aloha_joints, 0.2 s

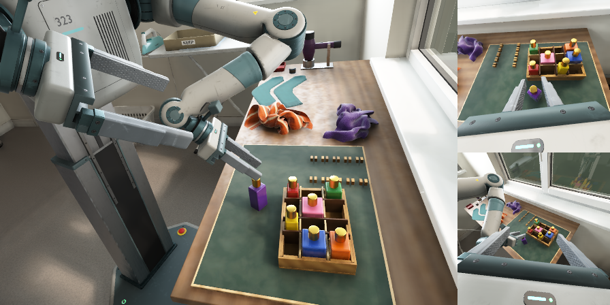R joints 46 57 -22 141 -90 73 28, 475 -162 459, 36 71 -60, 74 -61 -28, 128. L joints 76 8 -121 129 -141 114 153, 466 85 154, 62 30 -73, 44 -90 0, 42. Torso joints 811. Camera 775 -442 636, -49 67 -56, 85 50 -15
[1.334, 0.147, -2.112, 2.251, -2.460, 1.992, 2.678, 0.33, 0.801, 1.000, -0.377, 2.464, -1.573, 1.272, 0.497, 1.00, 0.811]

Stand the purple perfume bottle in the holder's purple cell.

[1.321, 0.149, -2.120, 2.250, -2.465, 1.997, 2.688, 0.33, 0.801, 1.000, -0.377, 2.464, -1.573, 1.272, 0.497, 1.00, 0.811]
